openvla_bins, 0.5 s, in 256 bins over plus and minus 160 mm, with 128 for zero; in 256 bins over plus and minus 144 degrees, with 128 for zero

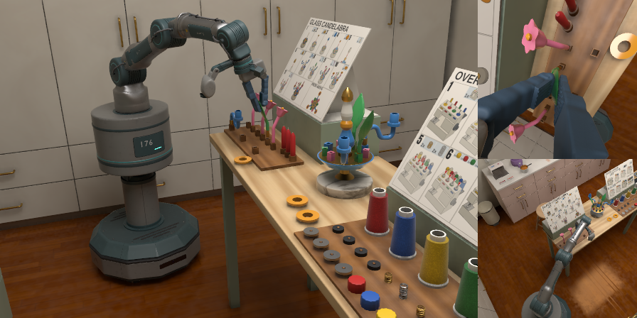R 66 -169 1612, 34 84 43, -89 44 -15, 7. Base. Camera 1330, -5 -93 -36

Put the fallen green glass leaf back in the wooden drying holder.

127 137 131 128 129 128 1 128 128 128
